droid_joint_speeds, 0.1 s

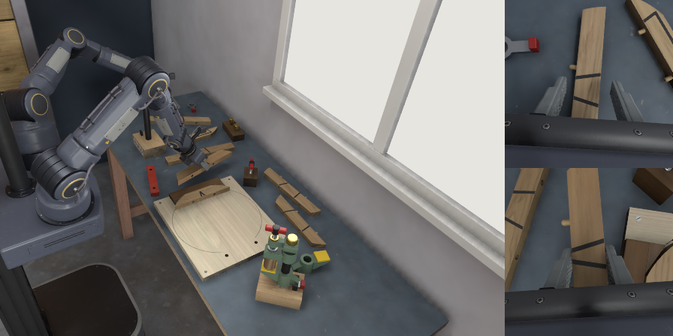R joints -16 53 -7 105 55 -14 -62, 562 -77 78, 54 12 -83, 22 -98 0, 40. L joints 40 61 31 68 -27 28 -44, 672 344 67, 52 -28 -80, -48 -88 0, 56. Torso joints 587. Base. Camera -51 -1126 1020, 50 61 -61, 81 -58 9

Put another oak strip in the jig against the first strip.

[0.48, -0.40, 0.17, 0.46, -0.42, -0.21, 0.27, 0.72, 0.00, 0.00, 0.00, 0.00, 0.00, 0.00, 0.00, 0.49, 0.001, 0.000, 0.000, 0.00]
